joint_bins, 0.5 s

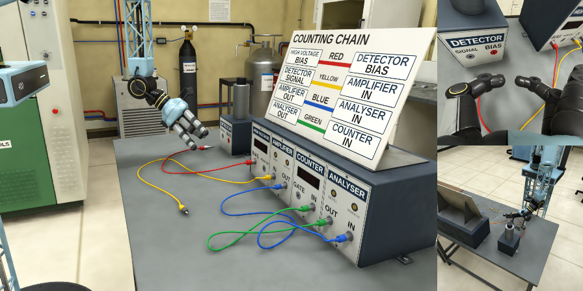R joints -27 53 0 128 50 -53 81, 668 118 81, 72 -32 -61, -30 -94 15, 17, tips 0 -22 158, 30 123 158, 0 19 160, -30 123 159. Torso joints 656. Camera 442 -917 418, 24 91 -33, 97 -26 0

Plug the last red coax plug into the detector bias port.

105 146 141 100 184 123 111 30 128 128 128 128 128 128 128 128 128 128 128 128 128
